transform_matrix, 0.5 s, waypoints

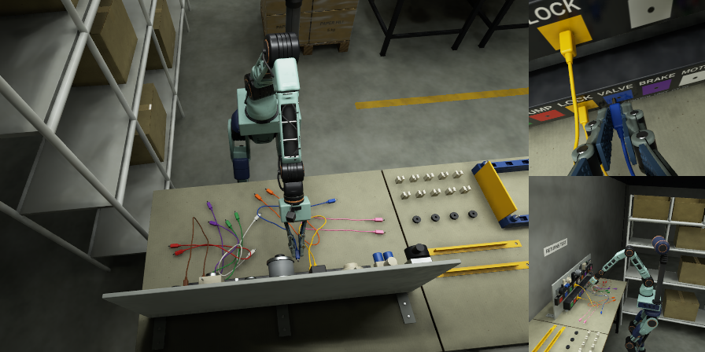R 659 66 138, 63 1 -78, 1 -100 -1, 13. Base. Camera 993 -42 1164, -53 2 -85, 9 100 -3
matrix: 0.780 0.007 0.625 0.659 0.000 -1.000 0.011 0.066 0.625 -0.009 -0.780 0.138; gripper: 0.013
base: 0.000 0.000 0.000

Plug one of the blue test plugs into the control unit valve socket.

matrix: 0.778 0.007 0.628 0.676 0.003 -1.000 0.007 0.064 0.628 -0.004 -0.778 0.076; gripper: 0.000
